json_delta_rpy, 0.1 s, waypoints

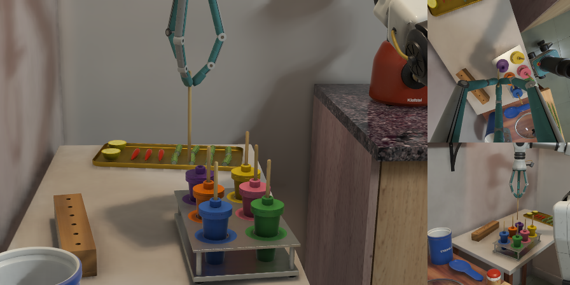R 447 -353 1071, 1 0 -100, -47 88 0, 2, tips 0 -8 199, 6 3 199, -7 4 199. Camera 657 807 1301, -20 -94 -28, -98 21 1

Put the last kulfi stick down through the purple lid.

{"arm": {"position": {"x": -14.7, "y": 4.7, "z": -0.3}, "rotation": {"roll": -0.2, "pitch": 0.5, "yaw": 0.0}, "grip": 0.00, "thumb": {"thumb_x": 0.0, "thumb_y": 3.1, "thumb_z": -1.3}, "index": {"index_x": -4.3, "index_y": -2.4, "index_z": -2.0}, "middle": {"middle_x": 5.4, "middle_y": -2.8, "middle_z": -2.2}}}
